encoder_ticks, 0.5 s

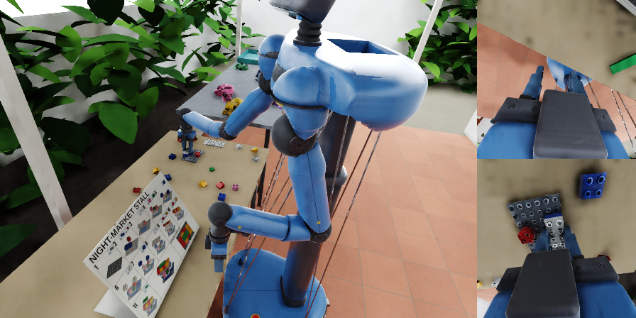R joints 41 30 63 0 -92 -114, 482 -568 39, 1 0 -100, 95 -31 1, 31. L joints 4 -27 136 0 -109 -4, 261 229 86, 0 0 -100, 0 -100 0, 50. Torso joints 656. Base. Camera 244 821 898, -4 -83 -55, -100 1 5
2518,2391,2761,2049,996,756,31,2096,1743,3597,2046,803,1998,50,656,0,0,2048

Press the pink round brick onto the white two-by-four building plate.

2517,2386,2790,2048,970,765,42,2097,1742,3598,2046,803,1998,50,656,0,0,2048
